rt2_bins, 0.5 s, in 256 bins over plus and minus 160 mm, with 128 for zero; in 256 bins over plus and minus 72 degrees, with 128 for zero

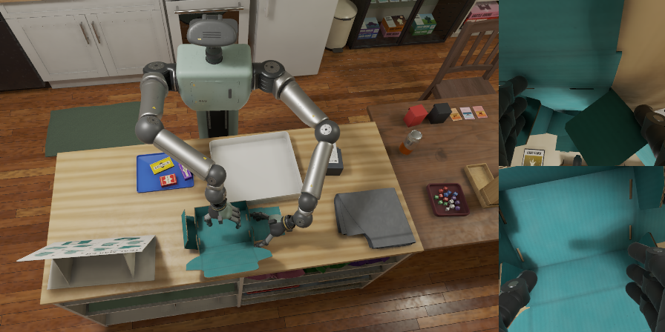R 628 22 131, 9 11 -99, -2 99 11, 92, tips 0 -56 145, 23 54 147, 0 54 147, -23 54 147. L 637 160 36, -3 -76 -65, 100 -6 2, 111, tips 0 65 145, 23 -62 147, 0 -64 147, -23 -69 147. Base. Camera 1189 32 1584, -49 7 -87, 6 100 4

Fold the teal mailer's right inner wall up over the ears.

0 126 126 125 127 129 130 27 128 120 128 128 137 128 128 137 128 128 137 128 129 133 134 128 128 128 25 128 129 128 128 128 128 128 128 128 128 128 128 128 128 128
